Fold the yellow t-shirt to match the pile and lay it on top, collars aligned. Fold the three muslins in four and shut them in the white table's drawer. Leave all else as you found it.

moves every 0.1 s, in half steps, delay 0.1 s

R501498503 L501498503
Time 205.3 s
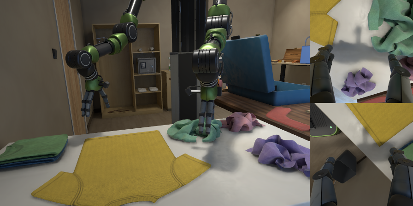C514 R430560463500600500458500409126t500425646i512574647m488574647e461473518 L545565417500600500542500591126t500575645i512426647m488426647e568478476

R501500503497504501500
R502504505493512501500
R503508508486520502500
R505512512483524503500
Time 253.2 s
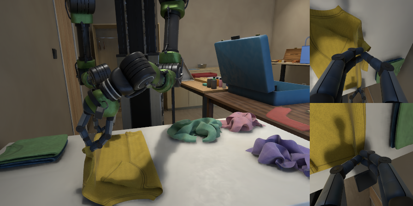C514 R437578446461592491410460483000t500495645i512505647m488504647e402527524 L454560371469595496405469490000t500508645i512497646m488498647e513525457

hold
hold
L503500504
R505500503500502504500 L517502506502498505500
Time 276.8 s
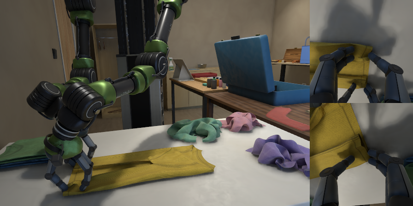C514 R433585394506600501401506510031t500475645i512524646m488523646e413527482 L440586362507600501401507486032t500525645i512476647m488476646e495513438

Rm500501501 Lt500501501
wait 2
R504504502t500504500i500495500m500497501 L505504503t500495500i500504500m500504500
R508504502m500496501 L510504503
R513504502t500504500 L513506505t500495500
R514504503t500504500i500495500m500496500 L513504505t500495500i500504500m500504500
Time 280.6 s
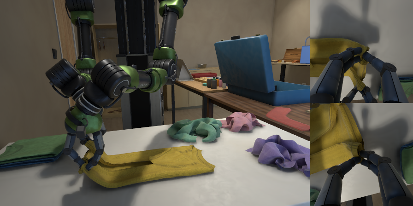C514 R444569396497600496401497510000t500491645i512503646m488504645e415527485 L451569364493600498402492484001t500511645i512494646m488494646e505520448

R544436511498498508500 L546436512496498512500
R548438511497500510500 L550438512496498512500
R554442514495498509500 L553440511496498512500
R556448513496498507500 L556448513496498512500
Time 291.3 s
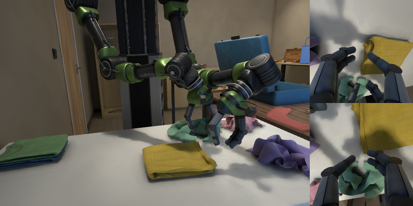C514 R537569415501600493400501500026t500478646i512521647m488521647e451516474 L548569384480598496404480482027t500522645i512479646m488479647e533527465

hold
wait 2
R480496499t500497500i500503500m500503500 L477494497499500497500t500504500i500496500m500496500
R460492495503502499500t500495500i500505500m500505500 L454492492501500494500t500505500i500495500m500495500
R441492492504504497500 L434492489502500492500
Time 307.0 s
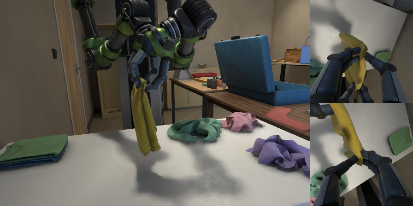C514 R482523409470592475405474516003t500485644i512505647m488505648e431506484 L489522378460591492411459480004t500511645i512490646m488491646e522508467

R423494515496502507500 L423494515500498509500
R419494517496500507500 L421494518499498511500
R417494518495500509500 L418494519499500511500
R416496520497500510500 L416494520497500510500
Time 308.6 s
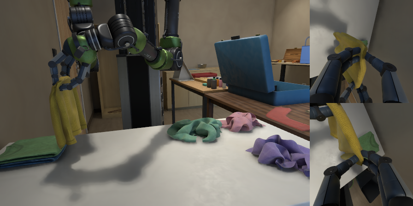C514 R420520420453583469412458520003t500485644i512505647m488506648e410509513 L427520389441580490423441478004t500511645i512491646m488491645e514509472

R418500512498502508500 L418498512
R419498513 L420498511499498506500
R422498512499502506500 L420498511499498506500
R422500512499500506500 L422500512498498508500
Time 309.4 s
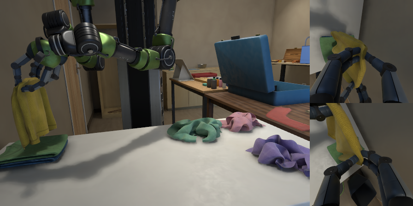C514 R391521424447579468415452521003t500485644i512505647m488506648e415508521 L398521393436576489427435478004t500512645i512491646m488491645e504506466

R433500508499502506500 L433500508499500506500
R435500509499500506500 L433498508
R436500508 L436500508499498506500
R438500507499500506500 L440498508
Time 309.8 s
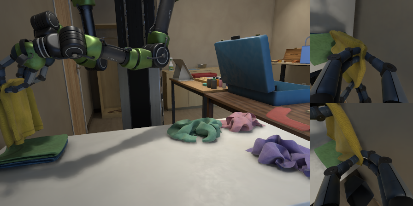C514 R378521425445577468416450522003t500485644i512505647m488506648e418508520 L385521394433574489429433478004t500512645i512491646m488491645e497504462

R441500506 L443500507
R445498506499502506500 L445498506498500504500
R450500506 L448500505499500506500
R466500505 L467498503
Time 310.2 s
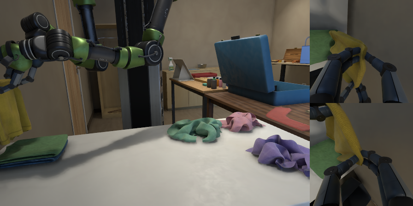C514 R367521426443575467418448523003t500486644i512505647m488506648e419509517 L374521395432572488431431478004t500512645i512491646m488491645e491501460

R485498503499500502500 L485498503
hold
hold
hold
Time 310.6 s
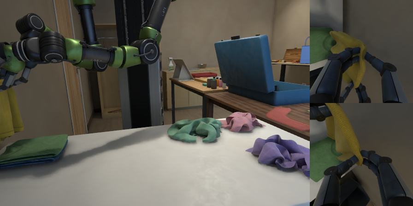C514 R362521426442575467418447523003t500486644i512505647m488506648e419509515 L369521395430571488432430478004t500512645i512491646m488491645e488500459

hold
hold
R504498502 L504498500
R506498501 L506498501
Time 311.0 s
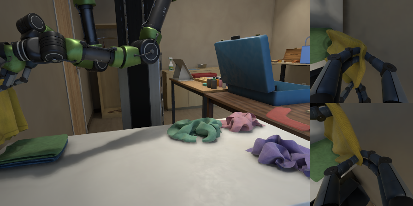C514 R362521426442575467418447523003t500486644i512505647m488506648e419509515 L369521395430571488432430478004t500512645i512491646m488491645e488500459

hold
hold
hold
hold
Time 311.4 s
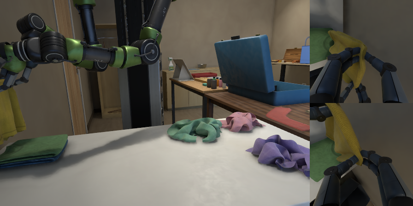C514 R363521426442575467418447523003t500486644i512505647m488506648e419509515 L369521395430571488432430478004t500512645i512491646m488491645e488500459

hold
hold
hold
hold
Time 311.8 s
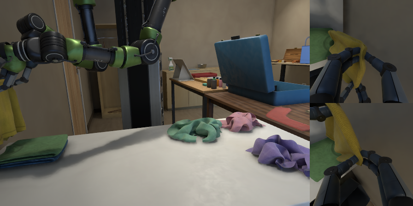C514 R363521426442575467418447523003t500486644i512505647m488506648e419509515 L369521395430571488432430478004t500512645i512491646m488491645e488500459

hold
hold
hold
hold
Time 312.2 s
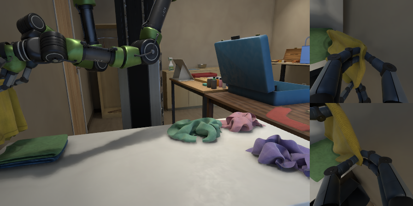C514 R363521426442575467418447523003t500486644i512505647m488506648e419509515 L369521395430571488432430478004t500512645i512491646m488491645e488500459

hold
hold
hold
hold
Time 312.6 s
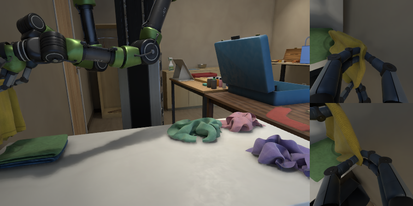C514 R363521426442575467418447523003t500486644i512505647m488506648e419509515 L369521395430571488432430478004t500512645i512491646m488491645e488500459

hold
hold
hold
hold
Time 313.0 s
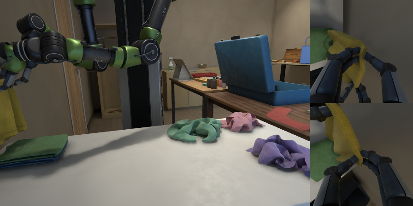C514 R363521426442575467418447523003t500486644i512505647m488506648e419509515 L369521395430571488432430478004t500512645i512491646m488491645e488500459

hold
R489504499 L489504499
R475510496 L478510495498500499500
R467516494 L470514493
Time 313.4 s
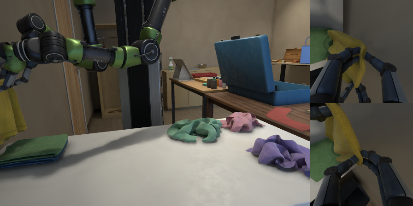C514 R362521426442575467418447523003t500486644i512505647m488506648e419509515 L369521395430571488432430478004t500512645i512491646m488491645e488500459

R469518495 L470518493
R475520496 L475520496499502502500
R481520497 L482522500497502501500
R489522499501502503500 L490522502
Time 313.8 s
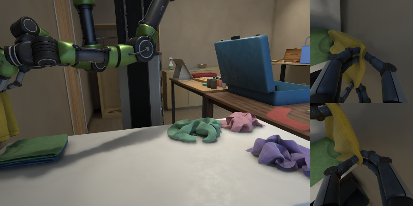C514 R356525424442575467418447523003t500486644i512505647m488506648e418509513 L363525393431571488432430479004t500512645i512491646m488491645e483497456

R496524500 L497524501
R505530503 L505528503
R513532505 L514530503
R521532506 L521532506
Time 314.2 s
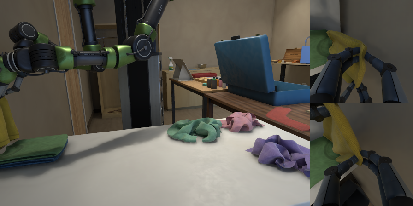C514 R355530424441574468419446523003t500486644i512505647m488506648e418509513 L362530393431571488432430480004t500512645i512491646m488491645e482496455

R529532508 L528532507
R533528510 L531528509
R536524509 L536524509
R537522510 L540520509
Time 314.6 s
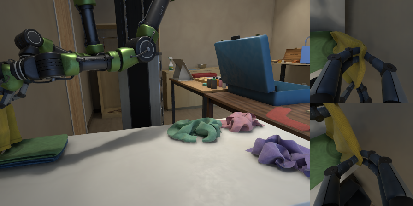C514 R359536425441574468419446523003t500486644i512505647m488506648e421508518 L366536394431571488432430480004t500512645i512491646m488491645e485498457

R542520510 L543520508
R544520511 L543520508
R544520511 L542522510
R542524510 L541524512
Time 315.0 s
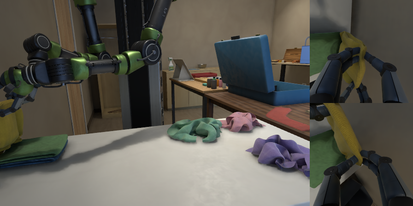C514 R366540426441574468419446523003t500486644i512505647m488506648e422507524 L373540395431571487432430480004t500512645i512491646m488491645e490501460

R539526511 L539524511
R537528510 L538526508
R536528509 L537528507
R536530509 L536532509
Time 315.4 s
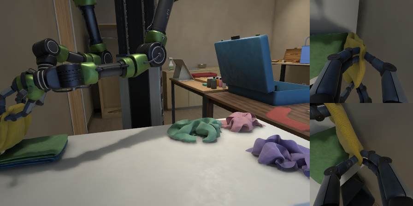C514 R372545428441574468419446524003t500486644i512505647m488506648e422506530 L379544397431571488432430480004t500512645i512491646m488491645e495503463

R536530509 L536532509
R536532509 L536532509
R534532508 L534530508
R534532508502498501500 L534532508503502499500
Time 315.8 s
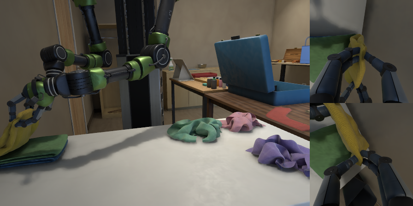C514 R379550429441574468419446523003t500486644i512505647m488506648e421505534 L385550398430571488432430480004t500512645i512491646m488491645e499505465

R534530508504498500500 L534532508
R534530508508498502500 L532530507505502498500
R532530507510496503500 L532530507505502498500
R530530507512496504500 L530528507508504497500
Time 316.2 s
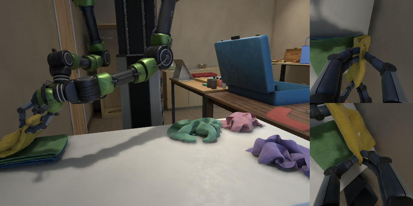C514 R384556431441575470419445522003t500486644i512505647m488506648e418504536 L391556400431572489431430480004t500512645i512491646m488491645e502506467

R530530507512496504500 L530530507508504497500
R529530508512496504500 L529530506508502497500
R529528508512496504500 L528528507507502499500
R528528507510498503500 L528526507507502499500
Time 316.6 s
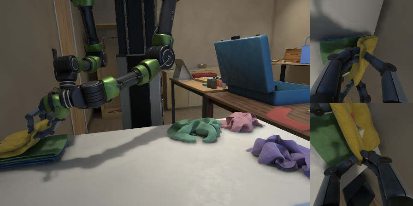C514 R390562432440575473420442515003t500486644i512505647m488506648e414505535 L397562401432573494430433478004t500512645i512491646m488491645e504506467

R526526506508498502500 L528526507505502498500
R526526506 L526526506504502497500
R526524506 L524526506502502496500
R524526506 L524524506
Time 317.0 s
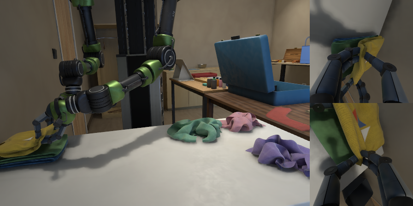C514 R394567433439576477421440511003t500486644i512505647m488506648e412505534 L401567402433574498429434476004t500512645i512491646m488491645e505507467

R523524507 L524524506502500496500
R521524506 L521522506
R519520507 L520520506499500497500
R513514505 L513512505499500497500
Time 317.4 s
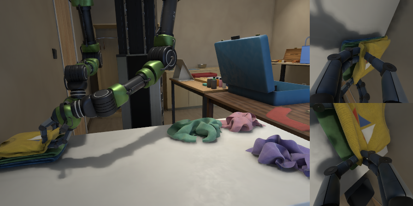C514 R398572433439576477421440511003t500486644i512505647m488506648e410505533 L405572403434575499427436476004t500512645i512491646m488491645e507507468

hold
R504500502
hold
hold
hold
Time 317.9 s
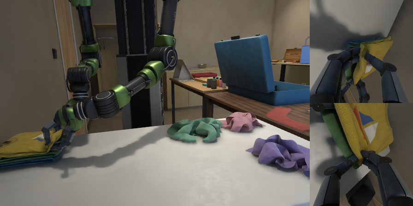C514 R400573434439576477421440511003t500486644i512505647m488506648e409505533 L407573403435576498426437476004t500512645i512491646m488491645e507507468

R507500504 L507502504
R512502504 L512504504
R515504505 L515504505
R517504506 L515504505
R517504506 L515504505
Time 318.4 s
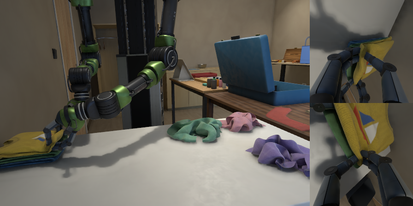C514 R401574434439576477421440511003t500486644i512505647m488506648e408505533 L408574403435576498426437476004t500512645i512491646m488491645e508507469

R515504505 L515504505
R511504505
hold
R504502502
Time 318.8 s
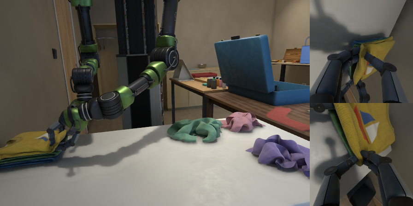C514 R403574435439576477421440511003t500486644i512505647m488506648e407505533 L410575404435576498427437476004t500512645i512491646m488491646e509508470

hold
hold
R501498503
hold
L502500501
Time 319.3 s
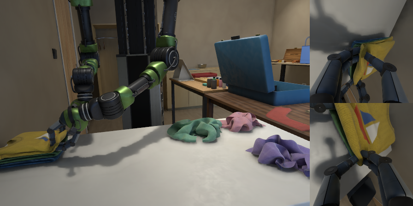C514 R404574435439576477421440511003t500486644i512505647m488506648e407505533 L410575404435576498426437476004t500512645i512491646m488491646e509508470

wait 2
Rt500519492i500486492m500482490 L504500502t500481490i500514494m500513494
R502502501t500507497i500499496m500497495 Lt500495496i500502498m500501498
Rt500495501i500512499m500511498 Lt500508500i500490500m500490501
Rt500492502i500514500m500514499 Lt500511501i500488501m500488501
Rt500490502i500514501m500513500 L502498501t500512502i500488501m500489501
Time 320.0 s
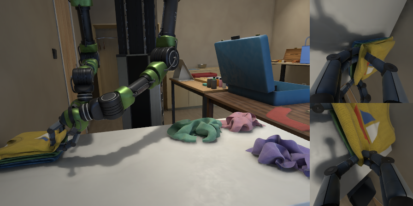C514 R404575435439576477421440511007t500486644i512510646m488510647e407505533 L411575404435576498426437476009t500514644i512488646m488487646e509508470

Rt500494501i500508500m500508500 Lt500509501i500493500m500494500
Rt500498500i500502500m500502500 Lt500503500i500498500m500498500
Rt500501500 Lt500499500
Lm500501500
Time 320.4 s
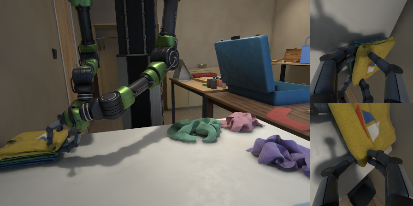C514 R404575435439576477421440511027t500478646i512521646m488522647e407505533 L411575404435576498426437476030t500524646i512478647m488477647e509508470

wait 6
R518498505 L517498506
R531496509 L531496509
R541494512502500496500 L541494512501500498500
R541492512502500492500 L538488508499500493500
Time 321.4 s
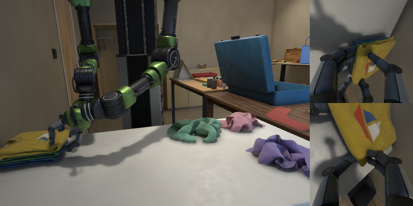C514 R406575435439576477421440511026t500478646i512521647m488521647e405505533 L413575405435576499426437476029t500523646i512478647m488478647e511508472

R537488510502498483500 L538486508500500487500
R536482509501498476500 L535482507499500479500
R531478509504498471500 L533478506499500475500
R527472509504498466500 L529472501498500472500
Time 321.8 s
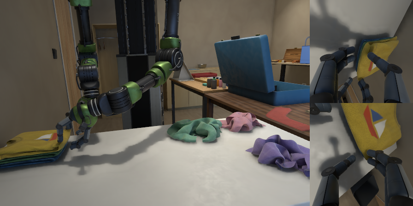C514 R413573437446581477416447510026t500478646i512521647m488521647e404505533 L420573406441581499422442476029t500523646i512478647m488478646e515509477

R518470509504496466500 L522470500498500472500
R512466508504496466500 L514466498498500472500
R504462505504494466500 L506462496498500474500
R499458502503492468500 L503458495498502474500
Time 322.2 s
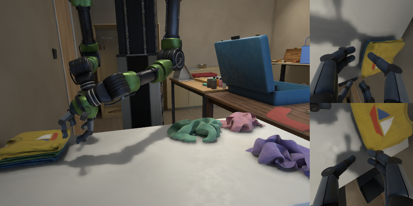C514 R417568439464591479407465507026t500478646i512521647m488521647e408504537 L424568406455589498413456476029t500523646i512478647m488478646e516509479

R495456502502490470500 L501454494498502477500
R494452504502490470500 L501450494498502477500
R492450503501492471500 L501450494497500479500
R490450502501492471500 L501448494499502479500
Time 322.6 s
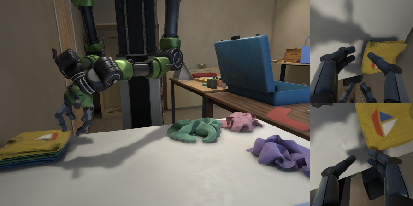C514 R417560439485596479401484501026t500478646i512521647m488521647e415504537 L425560405469595497408469478029t500523646i512478647m488478646e514509476

R487452503502494474500 L500450496498502481500
R486454502502494479500 L500454496499502484500
R490468502502496487500 L499468497
hold
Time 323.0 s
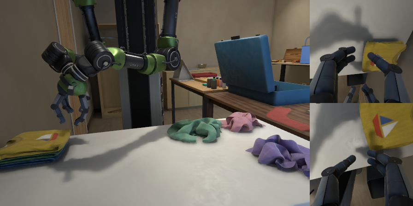C514 R415552439502598479400501497026t500478646i512521647m488521647e421505533 L425552403480598496404480479029t500523646i512478647m488478646e511508473

L501494503499500497500
hold
R502500501500500500500
hold
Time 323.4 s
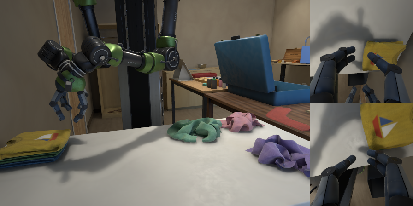C514 R415550439504598480400503496026t500478646i512521647m488521647e421505531 L425550403483598496404483479029t500523646i512478647m488478646e510508472

hold
hold
L501500503
R501498503
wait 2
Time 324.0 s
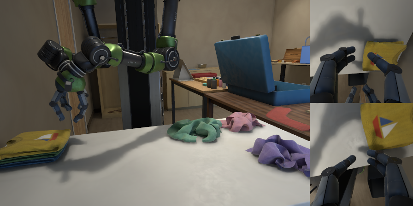C514 R415550439504598480400504496026t500478646i512521647m488521647e421506531 L425550403483598496404483479029t500523646i512478647m488478646e510508472

hold
B497502504
B488507517
L503498504 B476515535
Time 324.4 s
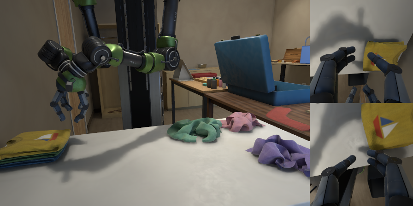C514 R416550439505598480400504495026t500478646i512521647m488521647e422506531 L426550403483599496404483478029t500523646i512478647m488478646e510508473

B464521550
B457525560
B454526564
B456525561
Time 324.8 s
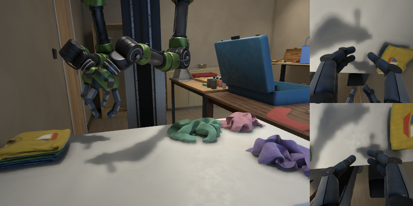C514 R440550446508598481402503479026t500478646i512521647m488521647e430505538 L457550413484598493409483463029t500523646i512478647m488478646e526508492

B463521552
B474515538
B486508521
hold
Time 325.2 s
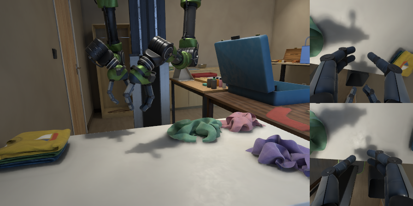C514 R461549457510598481406503466026t500478646i512521647m488521647e438506545 L481549426485598491415482451029t500523646i512478647m488478646e540508514

hold
hold
hold
hold
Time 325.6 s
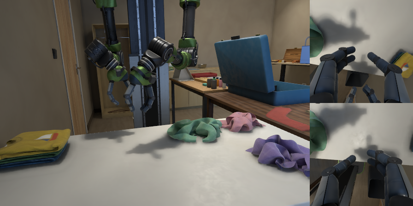C514 R460550455510598482406504465026t500478646i512521647m488521647e439506545 L481550424485599491415483451029t500523646i512478647m488478646e541508516

hold
hold
hold
hold
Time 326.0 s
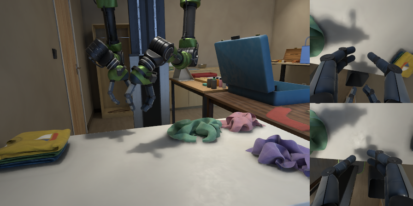C514 R461550456510598482406503465026t500478646i512521647m488521647e439506545 L481550425485598491415483451029t500523646i512478647m488478646e541508516

hold
hold
R501498503 L506498505t500499500i500501500
R504498497501502503500 L532498512t500497499i500502500m500502500
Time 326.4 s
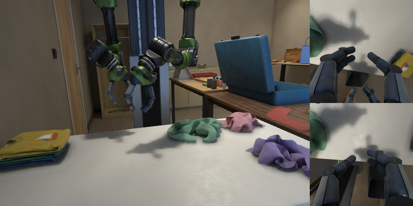C514 R461550455510598482406504465026t500478646i512521647m488521647e439506545 L481550425485598491415483451029t500523646i512478647m488478646e541508516

R507500490503506504500 L562500520501498498500t500499500i500501500m500501500
R511500483502508505500 L583500527504498497500
R513500480504510506500 L592500531504498497500
R517500480504510506500 L597500534504498497500
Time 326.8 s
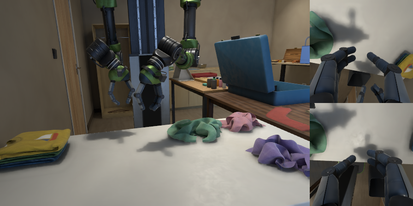C514 R462550453507598483405502469026t500478646i512521647m488521647e438506543 L492550428486599492415484450026t500522646i512479647m488479646e544509521

R520502479504510506500 L597502538504498497500
R524502479504510506500 L596502540505498496500
R529502479504512506500 L593504543505498496500
R531504478504512506500 L588504543505498496500
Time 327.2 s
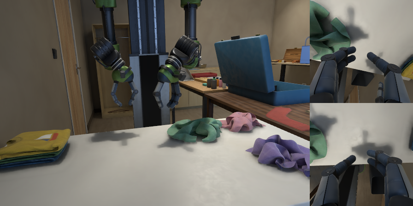C514 R465551449502599485403498475026t500478646i512521647m488521647e436507538 L509550434487599494416486448026t500522646i512479647m488479646e548510530

R533504479504512506500 L581506544505498496500
R539504477503512508500 L572506544505498496500
R540506478503512508500 L560506544505498496500
R544506475503510508500 L547506544505494496500
